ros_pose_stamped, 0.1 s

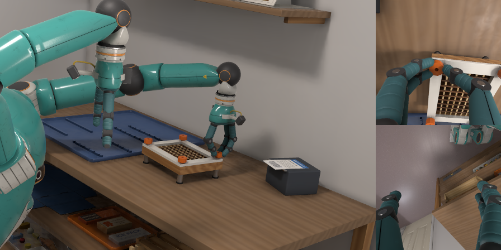R 292 -329 269, 0 0 -100, 0 100 0, 126, tips 0 -75 146, 12 74 147, -12 74 147. L 675 132 84, 0 1 -100, -88 -47 0, 14, tips 0 15 144, 12 -15 146, -12 -17 146. Base. Camera 177 -1576 637, 22 94 -26, 97 -20 11
right_pose: {position: {x: 0.2922, y: -0.3287, z: 0.2695}, orientation: {x: 0.000, y: 1.000, z: 0.000, w: 0.000}}
right_gripper: {position: 0.1261}
right_thumb: {thumb_x: 0.0000, thumb_y: -0.0749, thumb_z: 0.1456}
right_index: {index_x: 0.0115, index_y: 0.0736, index_z: 0.1467}
right_middle: {middle_x: -0.0115, middle_y: 0.0736, middle_z: 0.1467}
left_pose: {position: {x: 0.6748, y: 0.1319, z: 0.0838}, orientation: {x: -0.857, y: 0.515, z: 0.002, w: 0.002}}
left_gripper: {position: 0.0142}
left_thumb: {thumb_x: 0.0000, thumb_y: 0.0154, thumb_z: 0.1442}
left_index: {index_x: 0.0115, index_y: -0.0152, index_z: 0.1458}
left_middle: {middle_x: -0.0115, middle_y: -0.0166, middle_z: 0.1459}
base: {forward: 0.0000, left: 0.0000, turn_left: 0.000}

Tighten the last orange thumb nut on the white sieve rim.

right_pose: {position: {x: 0.2919, y: -0.3287, z: 0.2696}, orientation: {x: 0.000, y: 1.000, z: 0.000, w: 0.000}}
left_pose: {position: {x: 0.6743, y: 0.1333, z: 0.0837}, orientation: {x: -0.713, y: 0.701, z: 0.003, w: 0.001}}
left_gripper: {position: 0.0005}
left_thumb: {thumb_x: 0.0000, thumb_y: 0.0004, thumb_z: 0.1372}
left_index: {index_x: 0.0115, index_y: -0.0032, index_z: 0.1408}
left_middle: {middle_x: -0.0115, middle_y: -0.0036, middle_z: 0.1409}
base: {forward: -0.0002, left: 0.0000, turn_left: 0.000}
